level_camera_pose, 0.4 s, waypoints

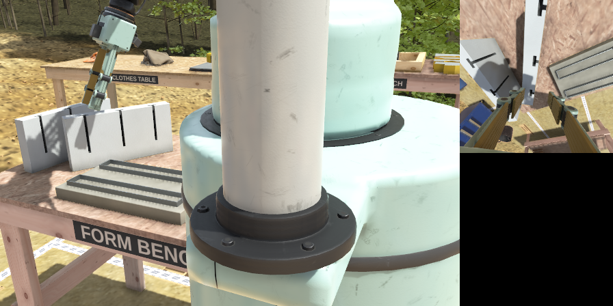R -410 268 1260, -36 91 -21, 51 0 -86, 67. Base. Camera 1185, -1 33 94, 100 3 0
R398567565464591479551500414067 B500500500

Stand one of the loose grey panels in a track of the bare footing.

R411565580464591479551500414067
